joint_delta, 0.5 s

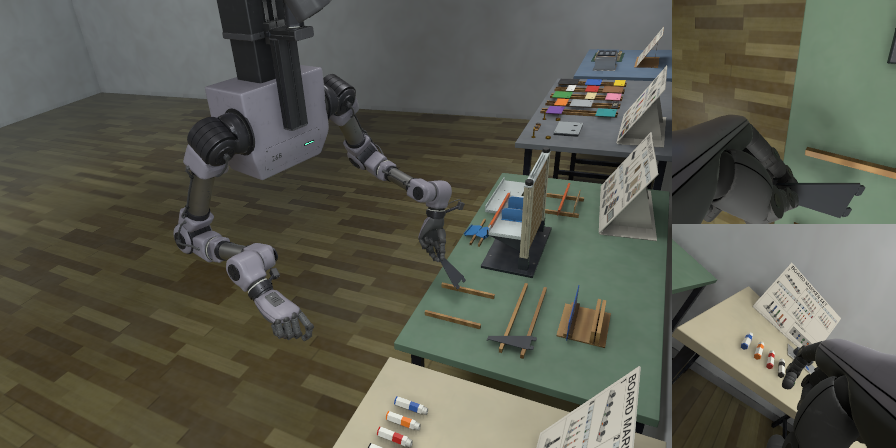R joints -32 8 132 -1 -48 -1, 351 -303 225, 27 -12 -96, 96 12 25, 30, tips 16 16 108, 24 77 110, 5 43 74, -11 40 66, -27 38 59. L joints -23 33 110 48 -75 162, 327 357 107, 62 -49 -61, 64 -13 76, 0, tips 15 -40 124, 21 -52 126, 5 -51 125, -12 -42 56, -28 -40 51. Torso joints 572. Base. Camera 1182 -866 1095, -65 58 -49, 71 70 -10

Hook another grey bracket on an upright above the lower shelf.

R500500500500500500499t500499500i500500500m500500500r500500500l500500500 L488514523431501510501t504470484i498518491m500514491r500500500l500500501 B500500500
